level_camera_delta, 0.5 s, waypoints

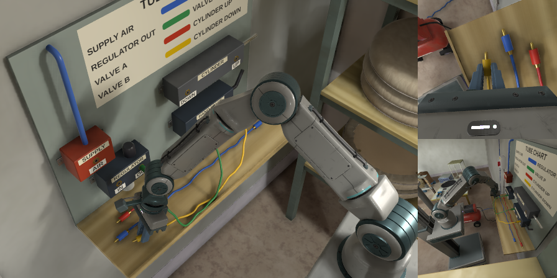R -188 1146 663, -27 95 -16, -51 0 86, 14. Base. Camera 1179, -1 75 66, 100 1 0

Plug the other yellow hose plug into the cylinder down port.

R650445478500540500487 B500500500
